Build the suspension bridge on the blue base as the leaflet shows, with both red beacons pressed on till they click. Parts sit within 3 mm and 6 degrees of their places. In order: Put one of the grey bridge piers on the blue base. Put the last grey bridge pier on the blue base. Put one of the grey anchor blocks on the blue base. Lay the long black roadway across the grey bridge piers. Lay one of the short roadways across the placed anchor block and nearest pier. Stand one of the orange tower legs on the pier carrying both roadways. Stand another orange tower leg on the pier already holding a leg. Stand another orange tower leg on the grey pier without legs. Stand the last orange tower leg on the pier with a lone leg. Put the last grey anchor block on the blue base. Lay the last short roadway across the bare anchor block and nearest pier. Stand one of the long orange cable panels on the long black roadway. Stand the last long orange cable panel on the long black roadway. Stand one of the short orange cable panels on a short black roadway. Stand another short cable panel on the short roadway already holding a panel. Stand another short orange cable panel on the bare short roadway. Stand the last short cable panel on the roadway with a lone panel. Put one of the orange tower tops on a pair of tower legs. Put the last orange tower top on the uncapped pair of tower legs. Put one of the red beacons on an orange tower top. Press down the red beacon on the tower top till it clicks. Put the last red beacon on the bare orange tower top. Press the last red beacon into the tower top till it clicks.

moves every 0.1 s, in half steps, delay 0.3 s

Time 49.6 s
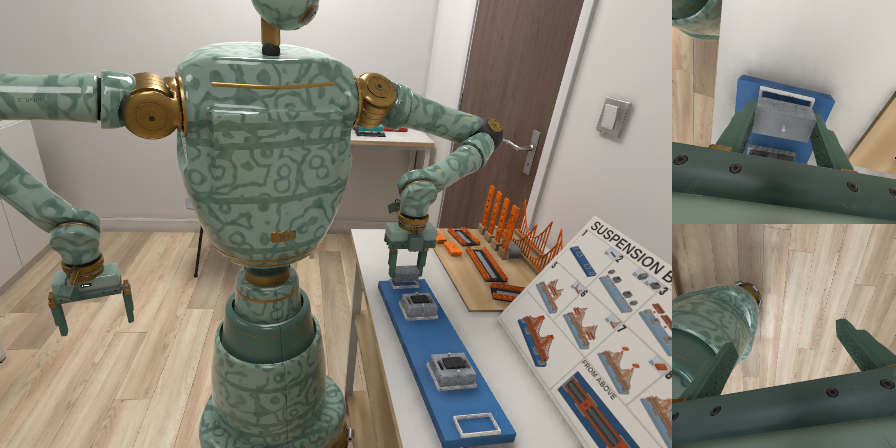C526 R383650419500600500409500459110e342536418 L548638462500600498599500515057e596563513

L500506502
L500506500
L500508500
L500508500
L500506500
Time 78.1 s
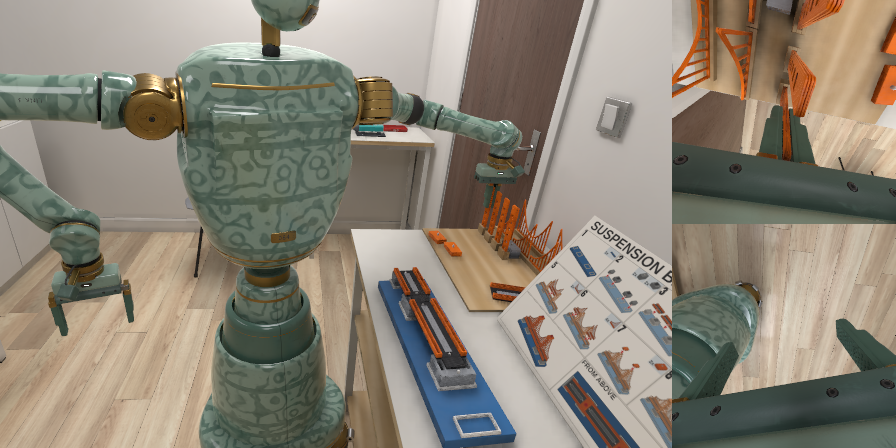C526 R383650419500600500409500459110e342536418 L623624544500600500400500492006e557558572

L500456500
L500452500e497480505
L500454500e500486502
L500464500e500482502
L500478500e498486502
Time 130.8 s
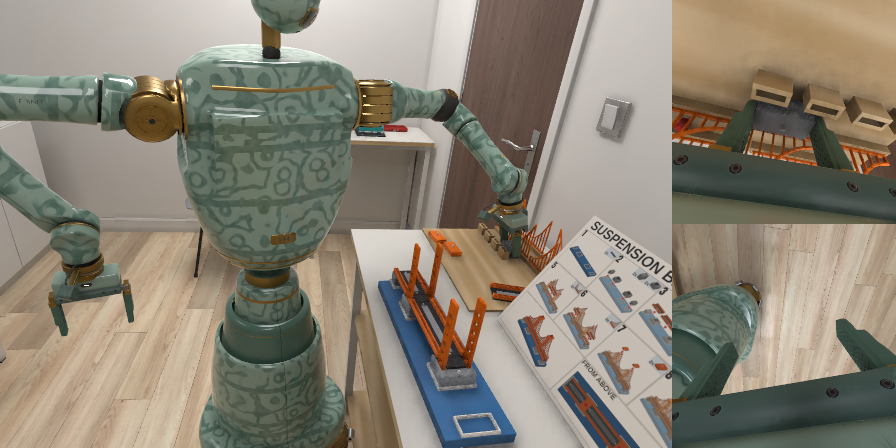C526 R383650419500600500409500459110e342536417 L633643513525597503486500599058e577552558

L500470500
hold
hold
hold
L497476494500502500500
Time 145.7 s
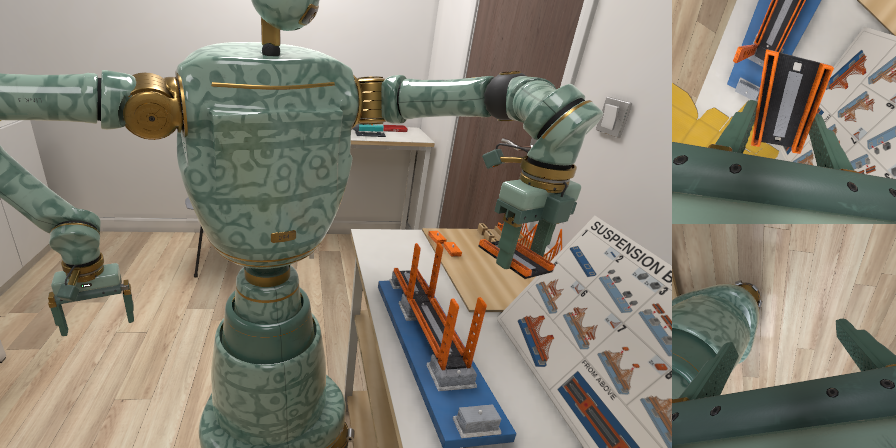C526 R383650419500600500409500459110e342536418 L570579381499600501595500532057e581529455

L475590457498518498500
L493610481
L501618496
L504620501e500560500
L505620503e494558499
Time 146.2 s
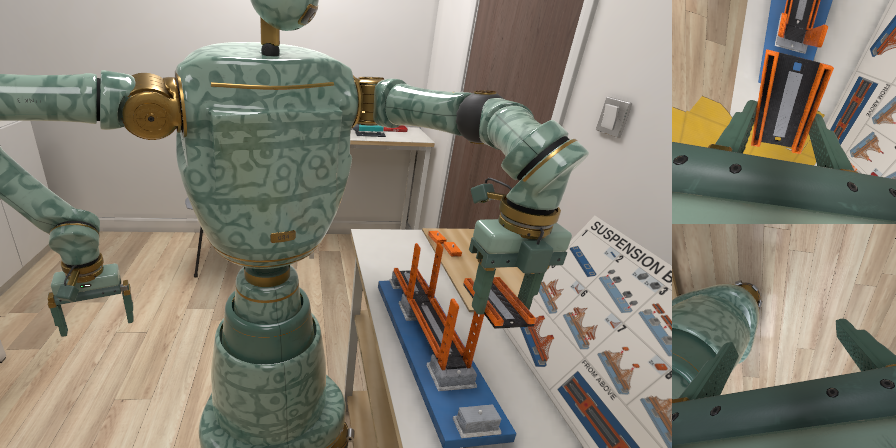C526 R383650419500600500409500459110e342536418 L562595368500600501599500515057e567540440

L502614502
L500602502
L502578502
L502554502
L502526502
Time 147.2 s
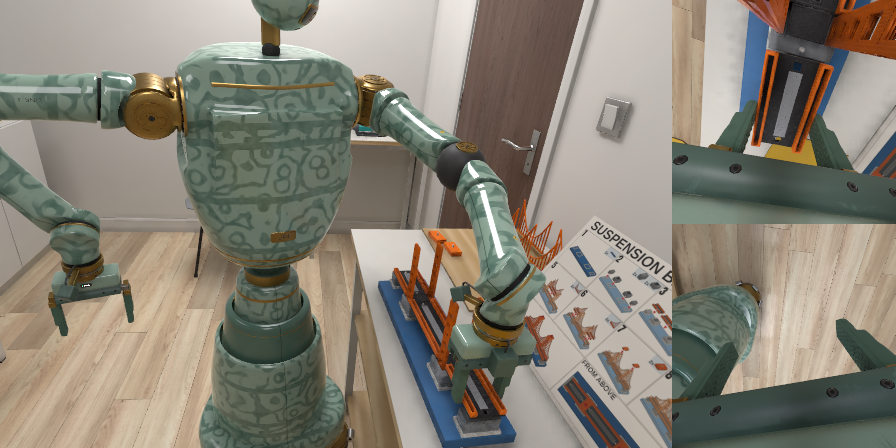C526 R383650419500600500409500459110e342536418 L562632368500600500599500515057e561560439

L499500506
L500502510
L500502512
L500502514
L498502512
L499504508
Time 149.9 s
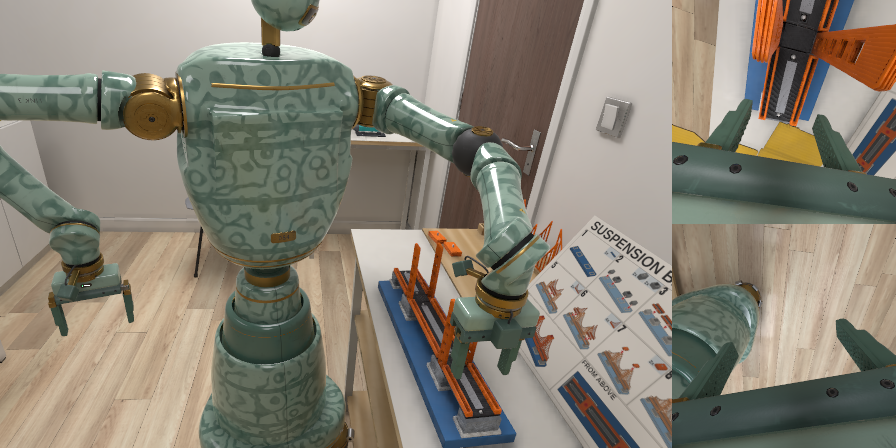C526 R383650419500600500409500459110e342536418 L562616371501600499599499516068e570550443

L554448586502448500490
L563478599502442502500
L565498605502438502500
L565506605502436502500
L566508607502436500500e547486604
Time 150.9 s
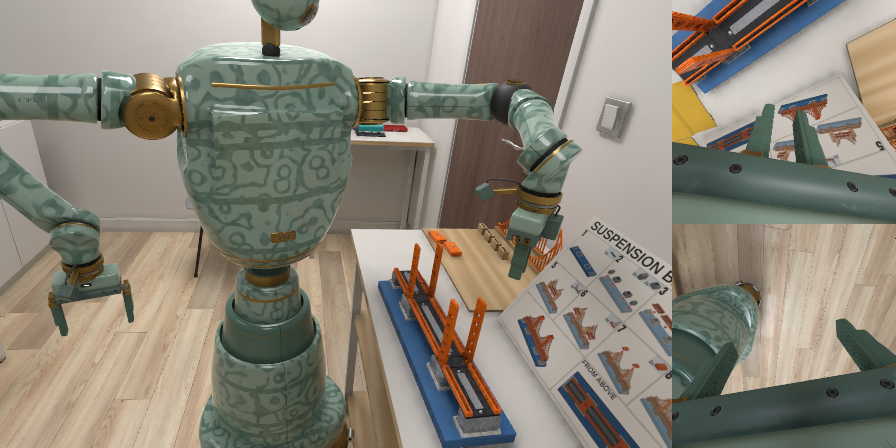C526 R383650419500600500409500459110e342536418 L589599414500600499548500588022e597536486

L565508605500438500500
L566508607502436500500
L565506603502438500500
L565506603502438500500
L565508605500438500500
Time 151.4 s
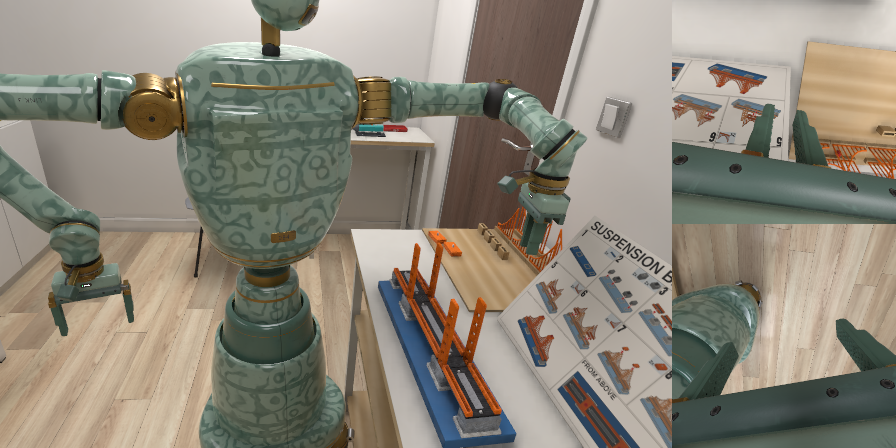C526 R383650419500600500409500459110e342536418 L606602441500600499493501600022e599540513

L563508605500438500500
L565508605502438500500
L565506603502438500500e472520555
L565506603502438500500e475520549
L563506603500436500500e477516544
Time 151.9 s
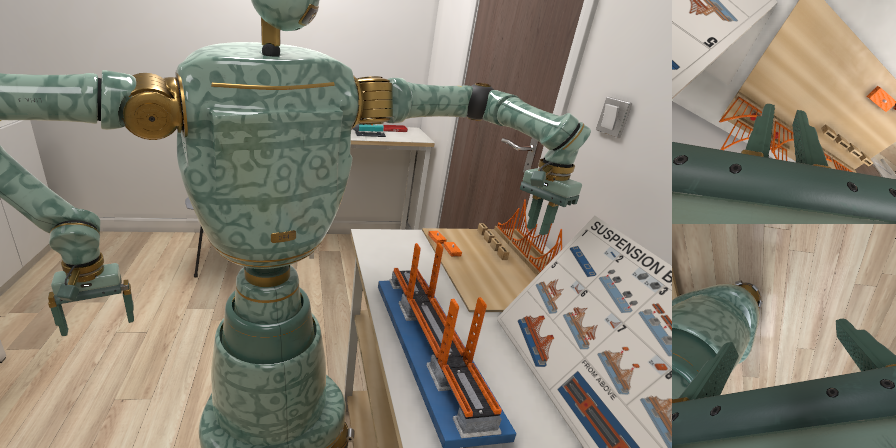C526 R383650419500600500409500459110e342536418 L623604468500600499441500580022e593545534

L563506603502438500500e479512534
L565506605502438498500
L565508601502440498500
L563510603502438500500
L557528590500446500500
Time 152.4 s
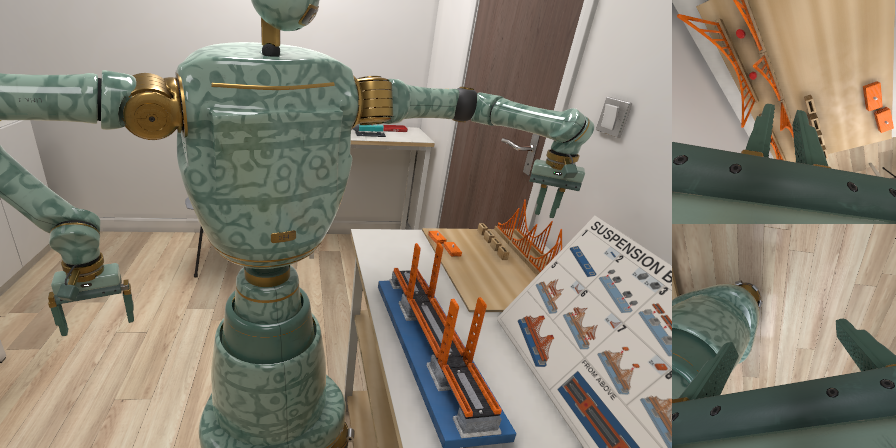C526 R383650419500600500409500459110e342536418 L642606498500600500405500530022e588549545

L546552570500458498500
L529560544502474498500e504508489
L513552520502488498500
L505532503
hold
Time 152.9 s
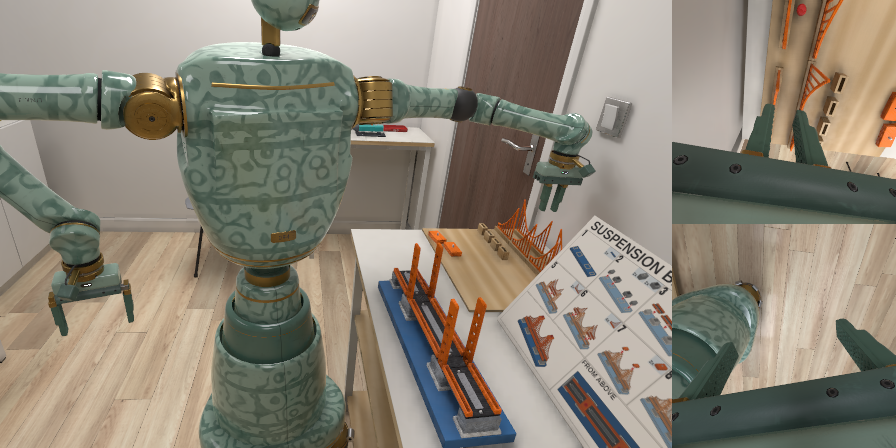C526 R383650419500600500409500459110e342536418 L653615516499600500400499493022e588549545

L500502500
hold
hold
L501512496
L505530493
L505548495
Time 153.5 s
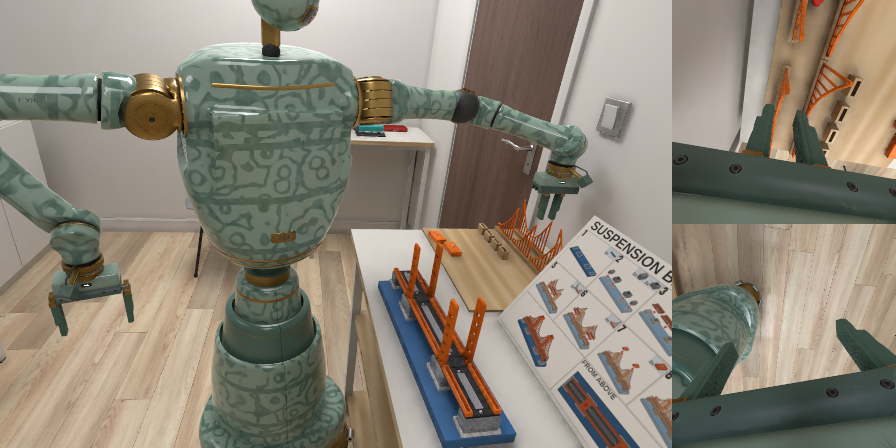C526 R383650419500600500409500459110e342536418 L654620516500600500400500492022e588550544

L502556498
L500552500
L500540502e513490478
L500524502e511490482
hold
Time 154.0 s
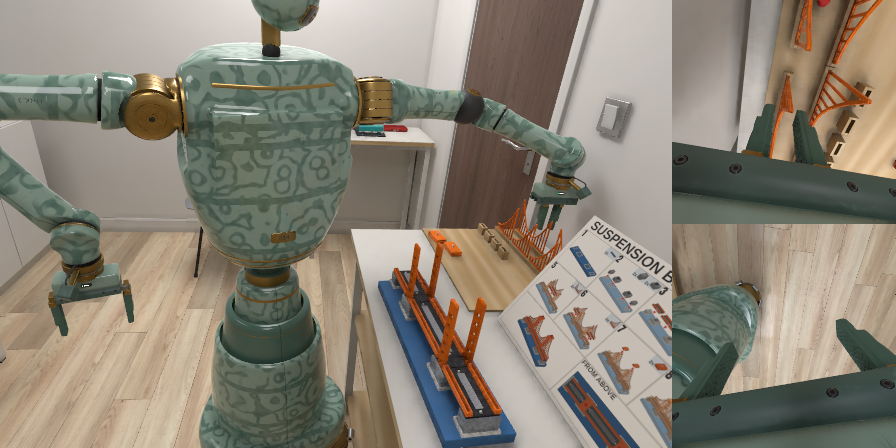C526 R384650419500600500409500459110e342536418 L654630515500600500400500492022e591549539

hold
L500498500500500500484
hold
hold
L500500500500500498497
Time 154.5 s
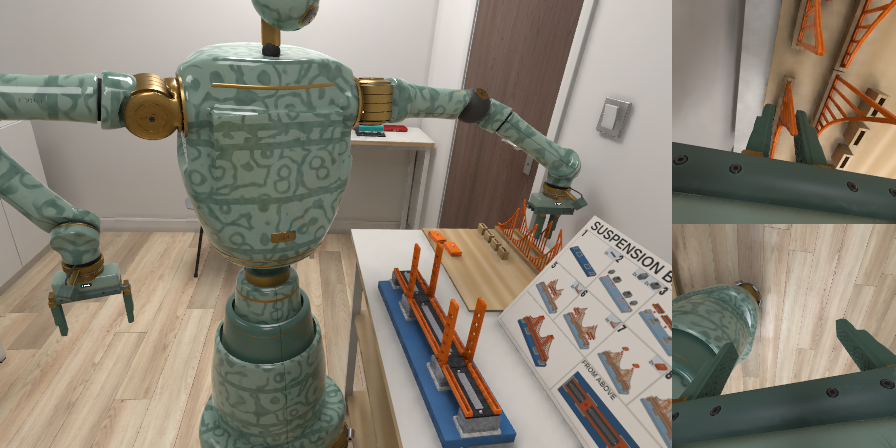C526 R383650419500600500409500459110e342536418 L654634516500600500400500492020e592548536

hold
L500500500500500500500
L500500500500500500508
L500488500
L500474500500500500500
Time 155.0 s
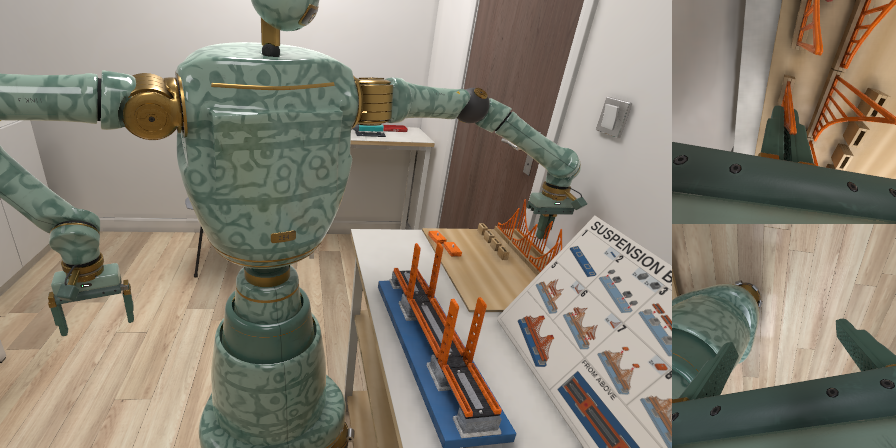C526 R383650419500600500409500459110e342536418 L654634515500600500400500492003e592548536

L500454500
L500440500
L498438500
L498446502
L500466502
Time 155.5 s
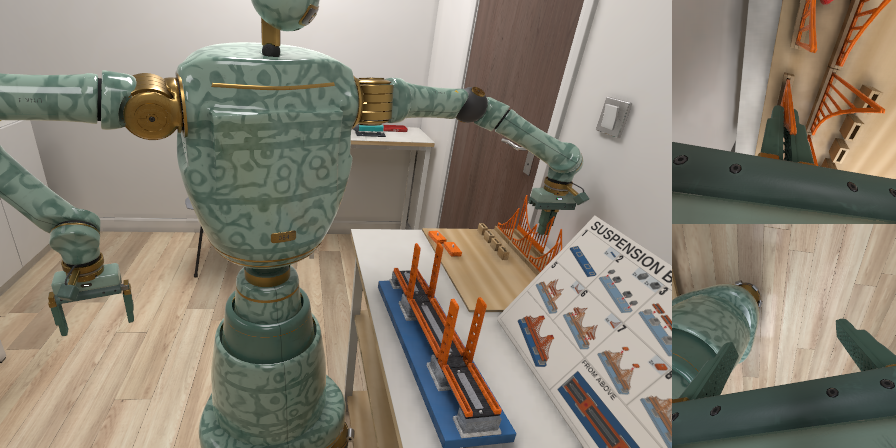C526 R383650419500600500409500459110e342536418 L654626515500600500400500492004e590548541

L500484500
hold
hold
L500476500500500500507
L497450496
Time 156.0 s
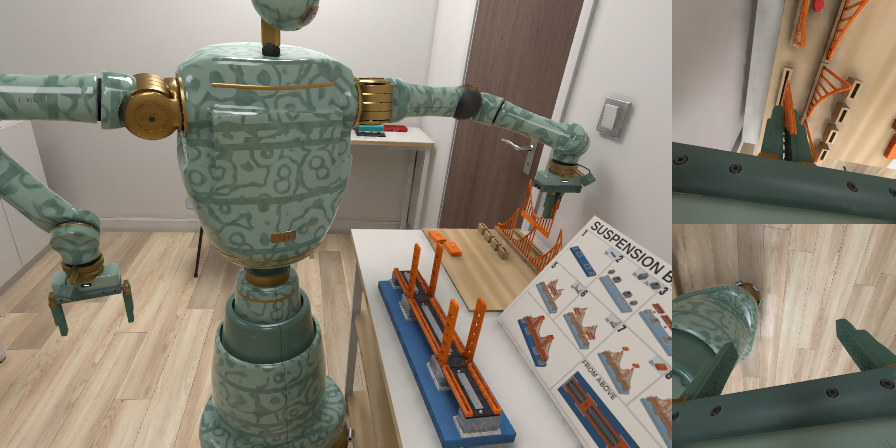C526 R383650419500600500409500459110e342536418 L654618515500600500400500492004e589547543

L488424486
L475410472
L456416452
L439432435500498502500
L428452420
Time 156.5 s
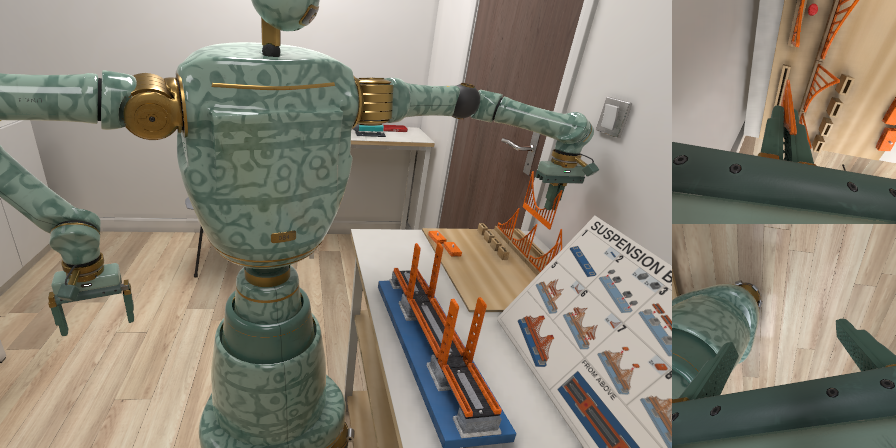C526 R383650419500600500409500459110e342536418 L653606514501600500400501492004e587546546

L423468413e500496500
L419476412e505500493
L419476412498498502500
L419476410
L419478410
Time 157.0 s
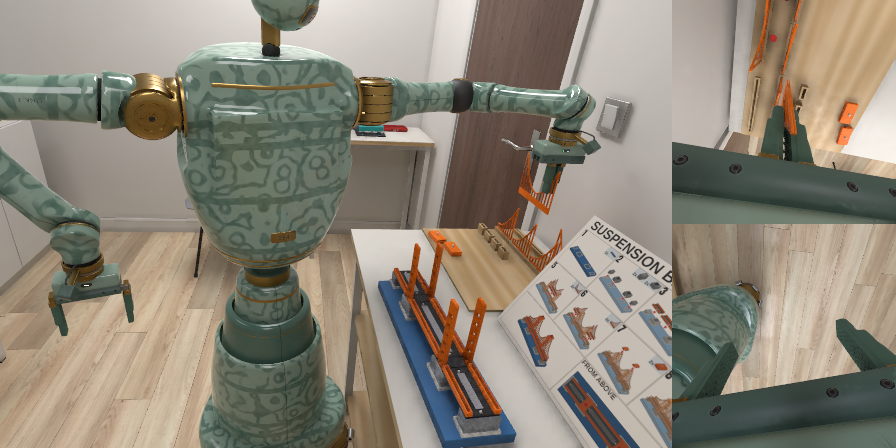C526 R383650419500600500409500459110e342536418 L636592495501600500400501491004e586544548

L419478410
L419478412500498502500
L417476412
L417476412
L419476412
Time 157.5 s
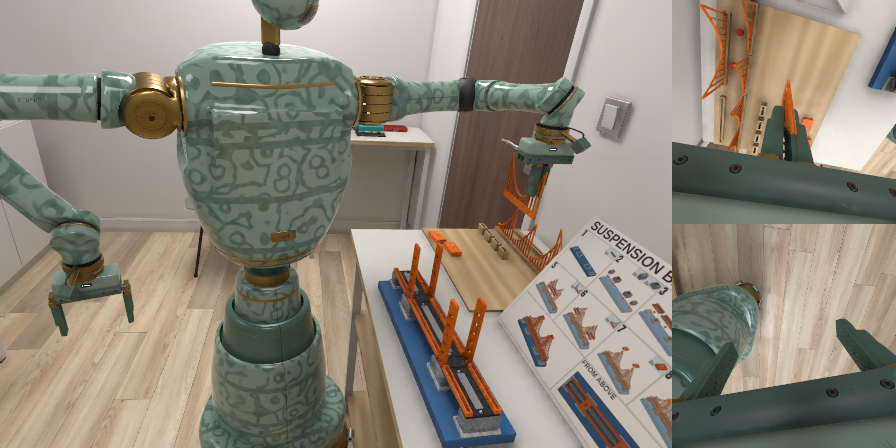C526 R383650419500600500409500459110e342536418 L616586473501600500401501490004e591541539

L419476412498498502500
L419476412
L421476413
L422476415e510480399
L421476413500498500500e504478396
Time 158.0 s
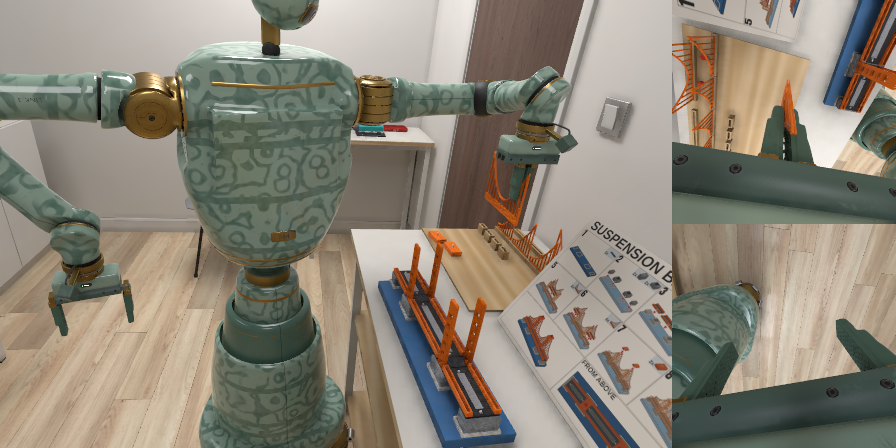C526 R383650419500600500409500459110e342536418 L593579448500600500401500488004e598541518

L421474413e495474391
L422476415e487476395
L422474415498498502500e480476398
L419476414
L421480413
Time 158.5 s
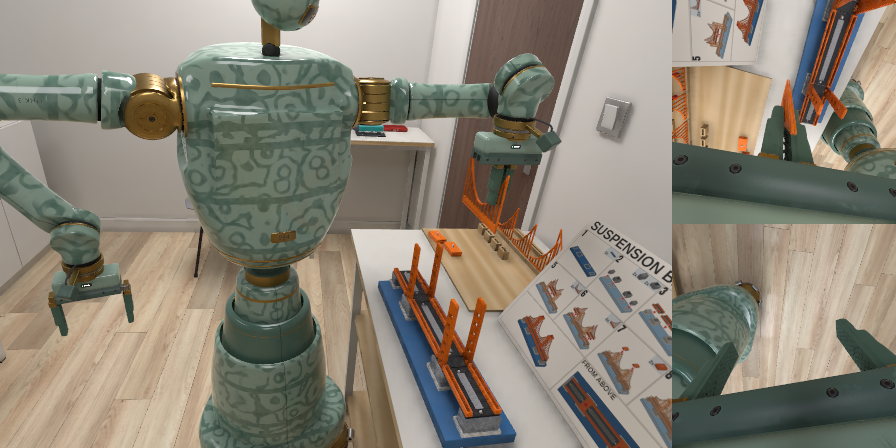C526 R383650419500600500409500459110e342536418 L575574428501600501401501487004e598535491

L422490415
L431524424498498500500
L444560438
L466594463e484564462
L487610484e495580485
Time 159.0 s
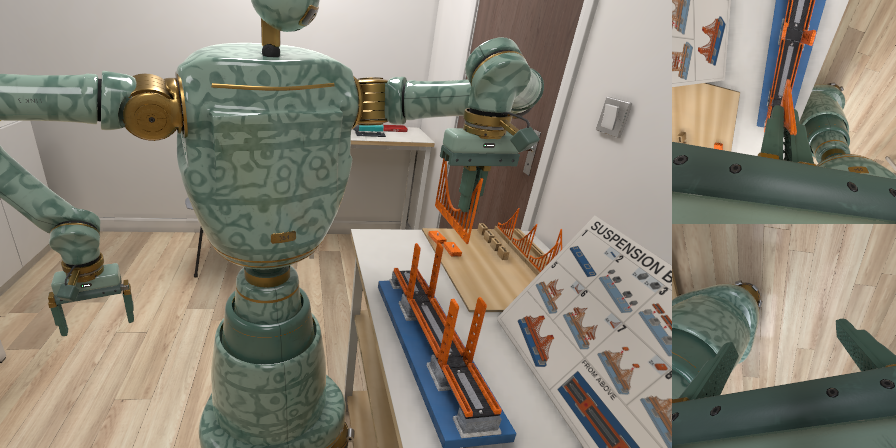C526 R383650419500600500409500459110e342536418 L554569406500600501401500486004e588531465

L500620498e502586502
L502622502e501584508
L502616502
L502604502
L503578504
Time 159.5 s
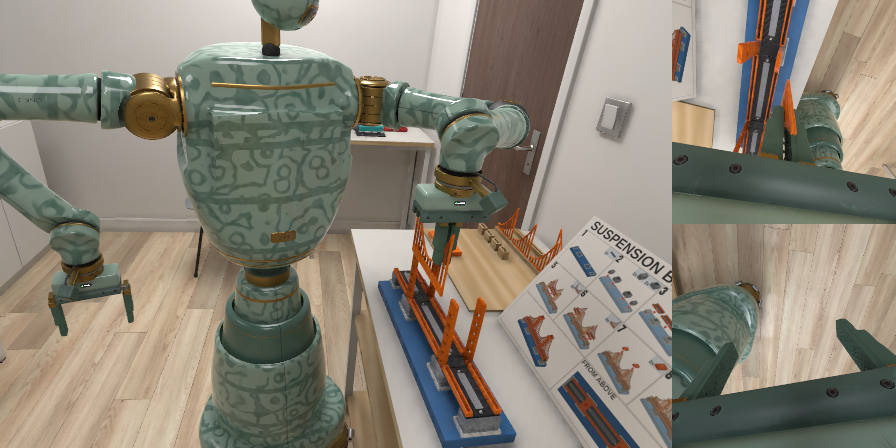C526 R383650419500600500409500459110e342536418 L548595398500600500401500485004e586550460

L501552504
L500526502
L500510502
hold
hold
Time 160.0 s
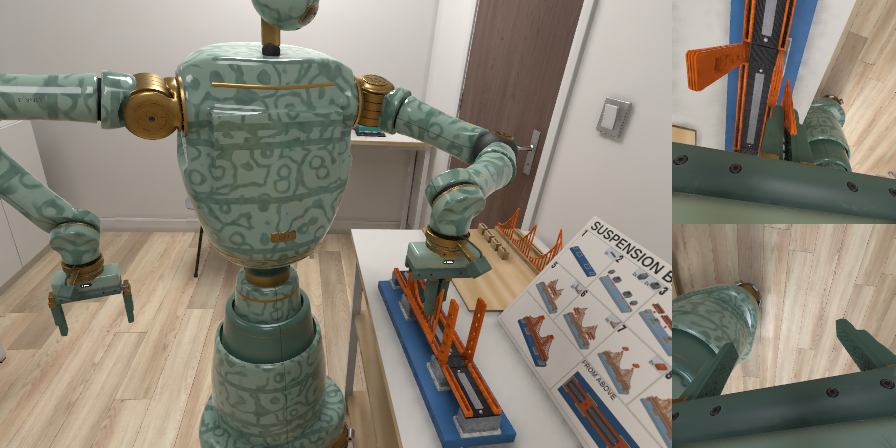C526 R383650419500600500409500459110e342536418 L548616399500600500401500485004e585561461

L500498500
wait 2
L504500501
L509502503
L512502502
L512502502
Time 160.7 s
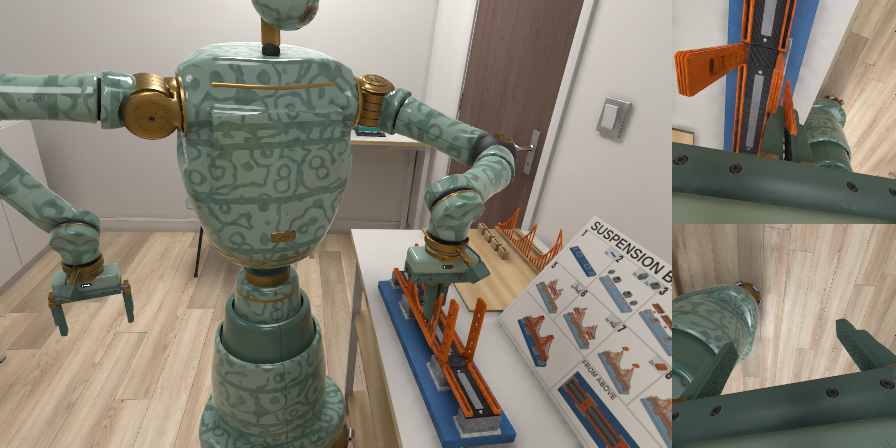C526 R383650419500600500409500459110e342536418 L548617398500600500401500485004e585561461

L512502502
L511502502
L508504501
L506504501498498500500
L502506502
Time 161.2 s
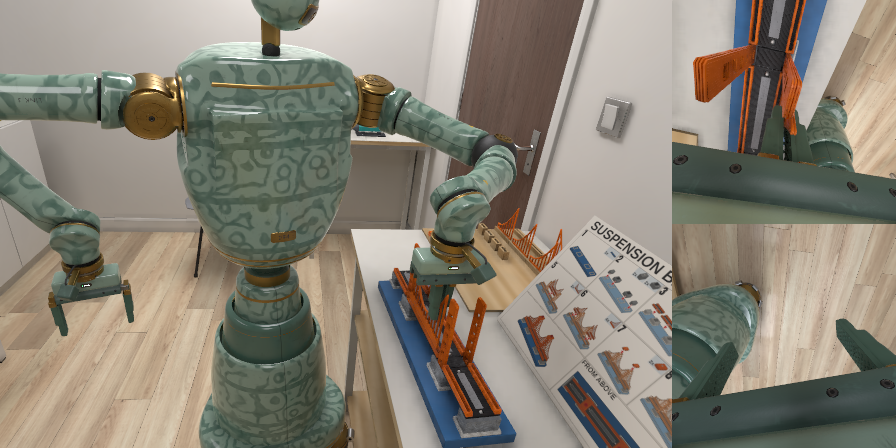C526 R383650419500600500409500459110e342536418 L551618399500600500401500485004e586561463

L500506502
L500508500
L500508500
L500510500
L500510500
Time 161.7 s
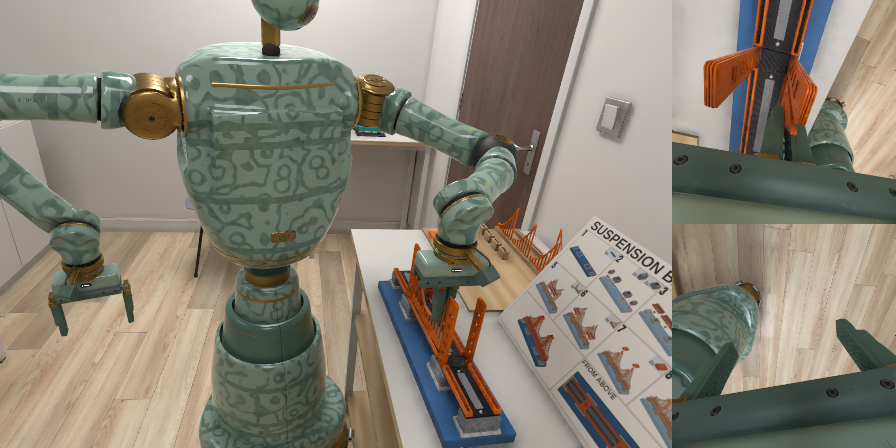C526 R383650419500600500409500459110e342536418 L552619399500600499401499484004e586562464

L500508500
hold
hold
L498500502
hold
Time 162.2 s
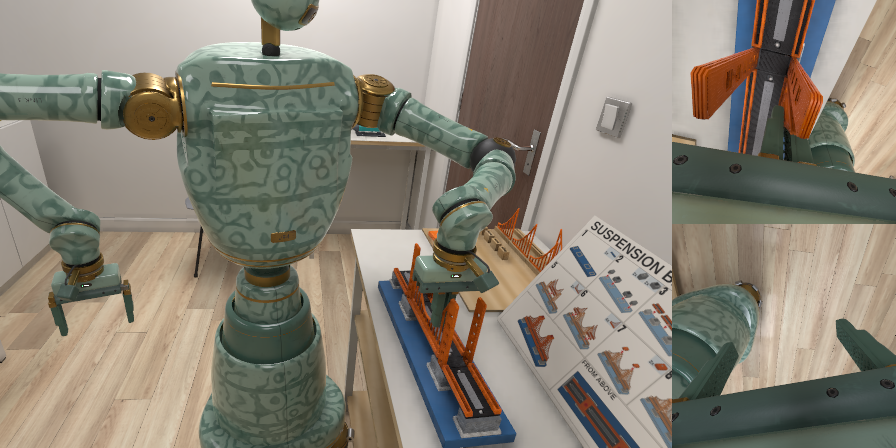C526 R383650419500600500409500459110e342536418 L552622399499600499401499484004e586564464

L500500500500500500510
L500500500500500500505
hold
hold
L500492500
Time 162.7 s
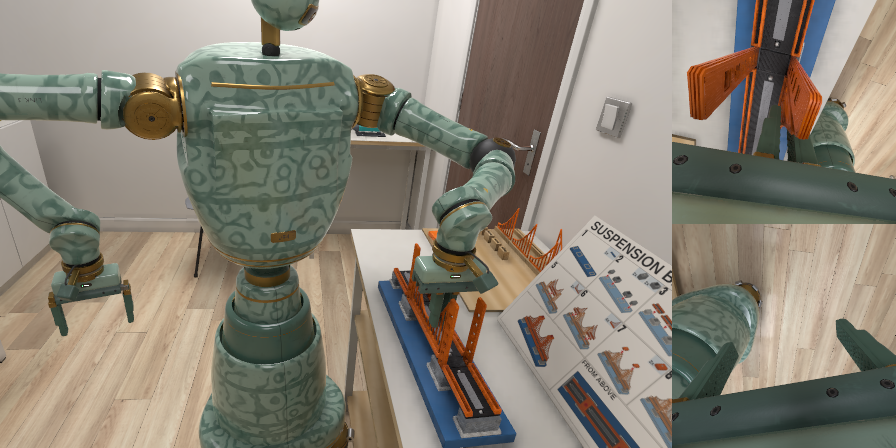C526 R383650419500600500409500459110e342536418 L552622399500600499401499484008e586564464

L500468500
L502440500
L503410504
L513406516
L540442550
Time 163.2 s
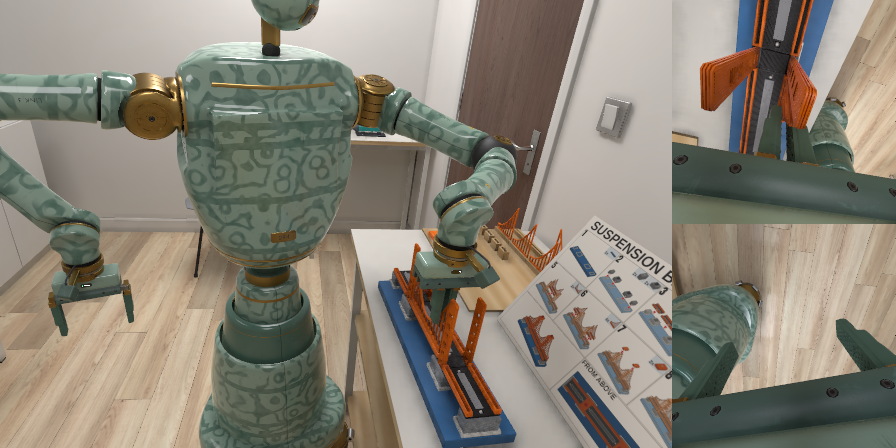C526 R383650419500600500409500459110e342536418 L552616399500600499401499485007e586560463

L564484583502502500500
L577506599
L579510601500502500514
L577512599500502500500
L579514599502502500500
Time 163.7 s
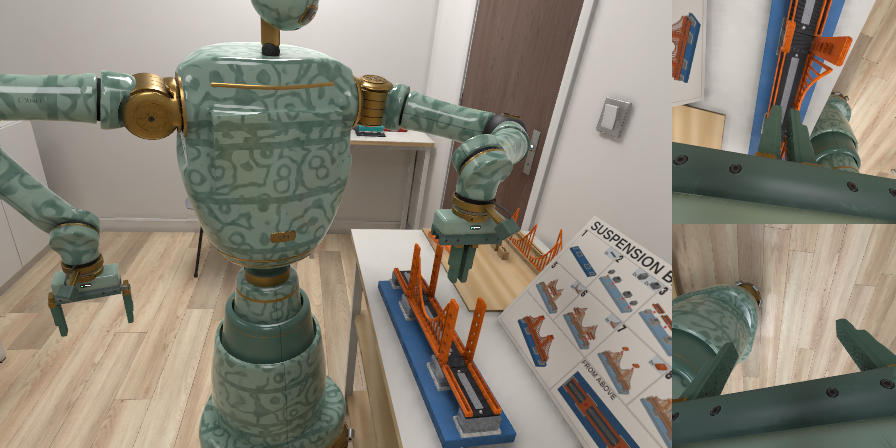C526 R384650419500600500409500459110e342536418 L564604413500600499401500485007e595552479

L584514594502502500500
L589512589502502500500
L594512582502502500500
L599512573502502500500
L604512566
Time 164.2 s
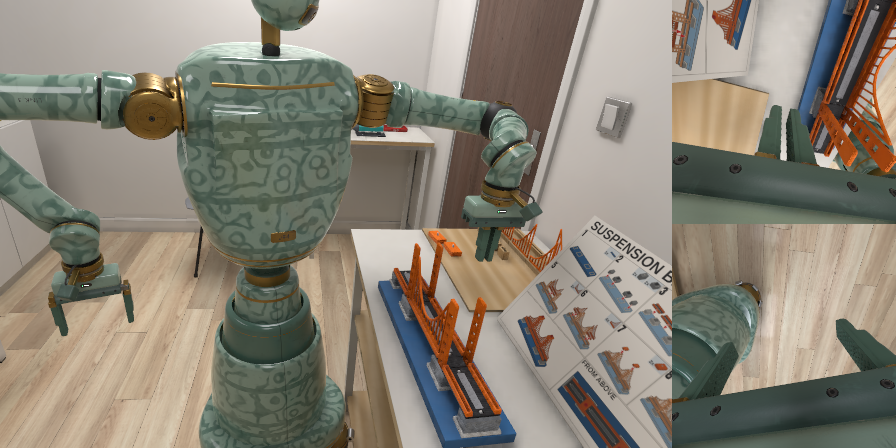C526 R383650419500600500409500459110e342536418 L585607438500600499401500487022e599550509

L609512560500502498500
L612512553500504498500
L615512546
L617512536
L620512529502502500500
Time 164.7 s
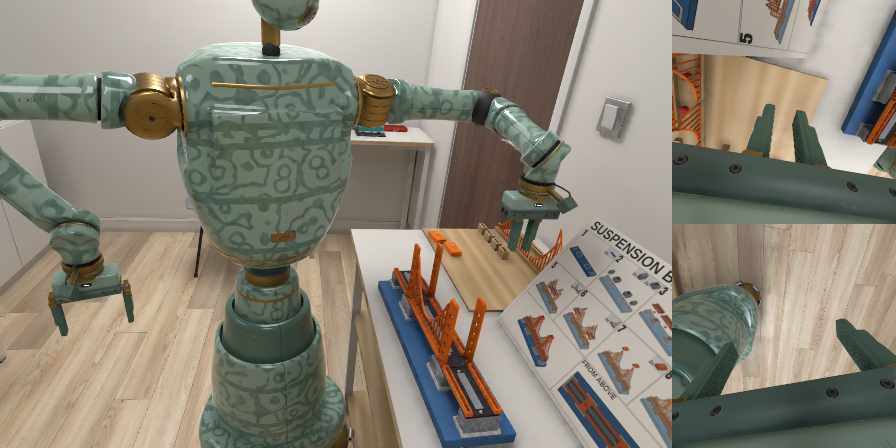C526 R383650419500600500409500459110e342536418 L612611454500600499401500489021e597546525

L620512527
L618512526500502498500
L615512524499502496500
L599516521
L563524512502502498500
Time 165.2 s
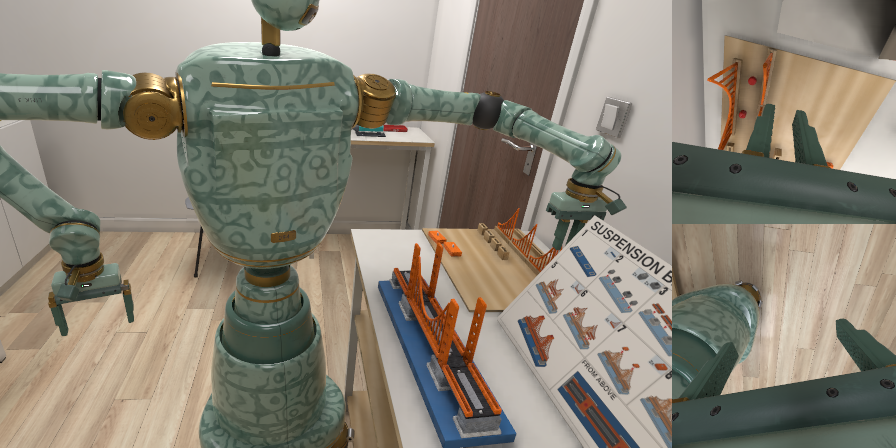C526 R383650419500600500409500459110e342536418 L643614463499600500400499491021e598549518

L533528505
L512518500
hold
hold
hold
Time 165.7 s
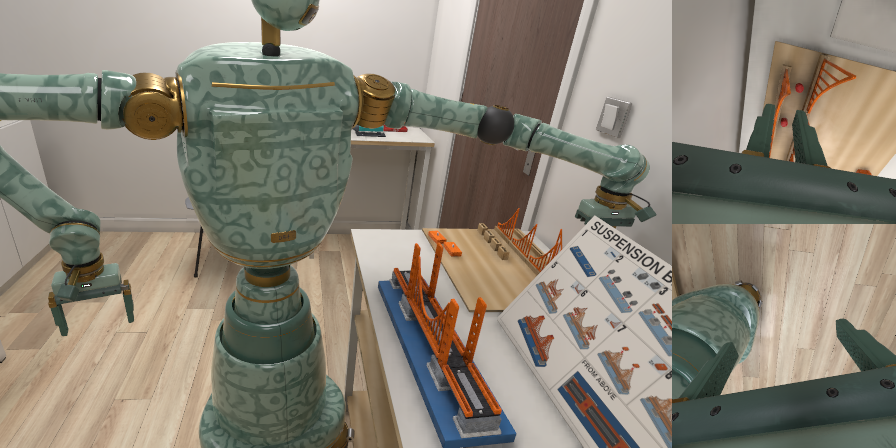C526 R383650419500600500409500459110e342536418 L658619466499600500400499492021e599554506

hold
L500518498
L499538496500498500500
L500554498
L500558500
